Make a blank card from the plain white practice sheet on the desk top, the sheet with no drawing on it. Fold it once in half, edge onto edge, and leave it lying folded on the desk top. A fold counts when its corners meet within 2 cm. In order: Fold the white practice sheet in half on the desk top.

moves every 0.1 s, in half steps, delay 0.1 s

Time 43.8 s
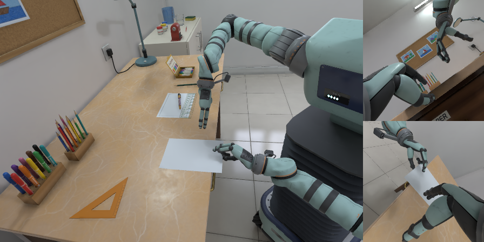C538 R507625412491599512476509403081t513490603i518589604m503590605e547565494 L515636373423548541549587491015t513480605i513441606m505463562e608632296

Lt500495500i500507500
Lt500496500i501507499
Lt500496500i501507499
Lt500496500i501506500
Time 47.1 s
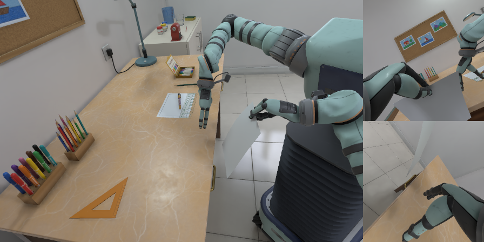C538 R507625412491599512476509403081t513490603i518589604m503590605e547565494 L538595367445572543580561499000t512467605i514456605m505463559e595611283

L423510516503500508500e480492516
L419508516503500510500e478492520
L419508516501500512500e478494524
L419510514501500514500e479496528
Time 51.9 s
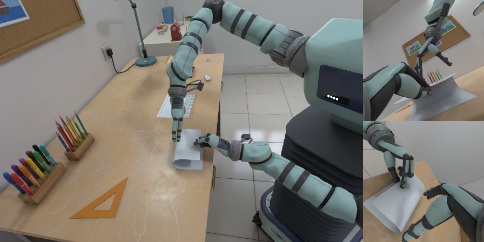C538 R482619387486599501488499401081t513489603i517589604m504590605e526541466 L498628379422547540555583509000t512467605i514456605m505463559e597630311

R501512468
hold
hold
hold
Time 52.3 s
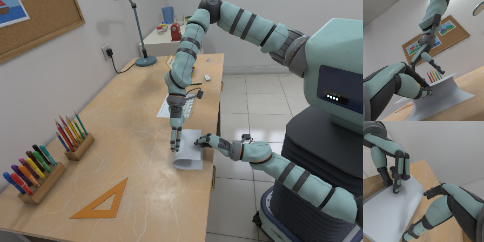C538 R481622381486599500488499401081t513489603i517589604m504590605e522539457 L498628379422547540555583509000t512467605i514456605m505463559e598630311

R500512496500506500500 L498498496500506500500
R495528492500510500500 L495498492500508500500e488486485
R493536493 L497496492500506500500
R496538498 L500496498
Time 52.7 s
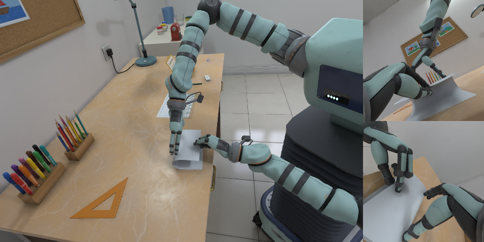C538 R480626380486599501484499401081t513489603i517589604m504590605e521539454 L497628378423547543555583507000t512467605i514456605m505463559e597629309

R494534503
R492528503498500500500
R492522501
R494518501
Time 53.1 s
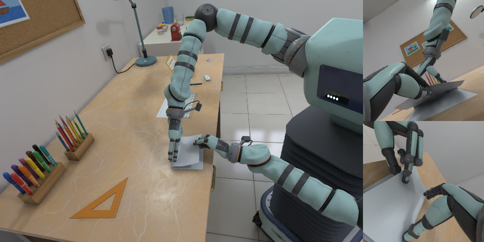C538 R478634381486599500484498401081t513489603i517589604m504590605e518544451 L497628378424548543555583506000t512467605i514456605m505463559e596628309

R498512500
R502508500t499500500
hold
hold
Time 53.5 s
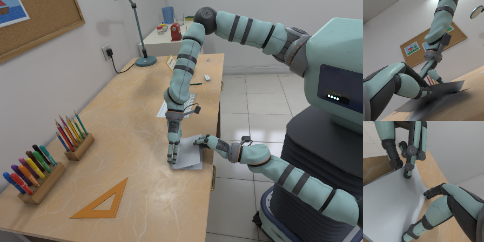C538 R477636380486599500484498401081t513488603i517589604m504590605e517547451 L497628378423547543555583506000t512467605i514456606m505463559e596628309

Rt499502501i501500500
Rm500499500
Rt499503501
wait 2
R502496502
R502484502t498504501
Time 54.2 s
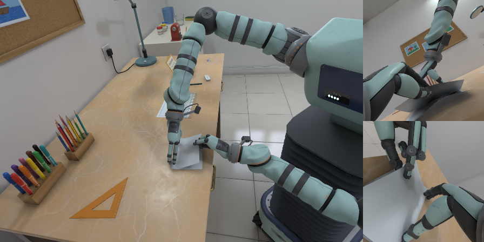C538 R477636381486599501484498401081t513488603i518589604m504590605e517547451 L497628378423547543555583506000t512467605i514456606m505463559e596628309

R499476494
R497476486t499501500
R494488483500502500500t501498499
R494506483
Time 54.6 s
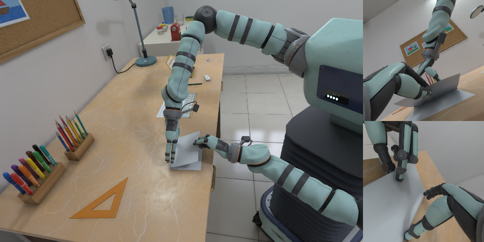C538 R476633379486599500484498401081t512492604i518589604m504589605e517545451 L497628378423547543555583506000t512467605i514456606m505463559e596628309

R499518488t501498500
R502522496
hold
Ri499500500
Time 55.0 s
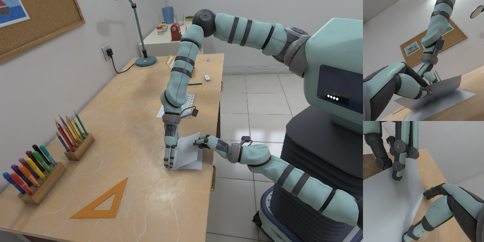C538 R475636377486599501483498401081t513489603i518589604m504589605e515547447 L497628378423547543555583506000t512467605i514456606m505463559e596628309

R502496502i499500500
R503484506m500501500
R506476517
R509476529
